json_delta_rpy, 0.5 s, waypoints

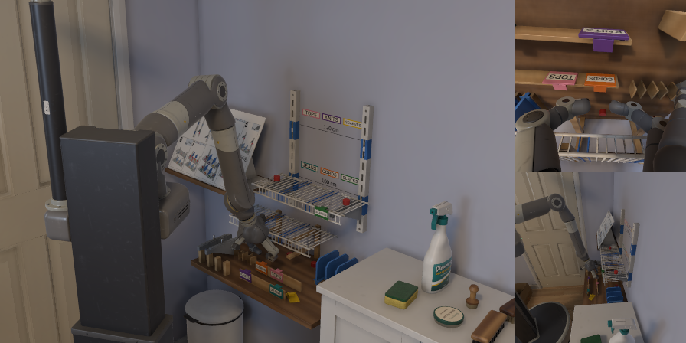R 628 -183 69, 36 -21 -91, 51 86 0, 29, tips 0 -28 158, 30 125 157, 0 25 160, -30 124 157. Base. Camera -1366 -697 1131, 91 25 -34, 26 -97 0

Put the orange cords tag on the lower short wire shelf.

{"arm": {"position": {"x": 0.2, "y": -1.2, "z": -26.0}, "rotation": {"roll": 0.4, "pitch": 0.6, "yaw": 0.0}, "thumb": {"thumb_x": 0.0, "thumb_y": 0.1, "thumb_z": 0.1}, "index": {"index_x": 0.0, "index_y": -0.2, "index_z": 0.4}, "middle": {"middle_x": 0.0, "middle_y": 0.1, "middle_z": -0.1}, "ring": {"ring_x": 0.0, "ring_y": -0.1, "ring_z": 0.2}}}
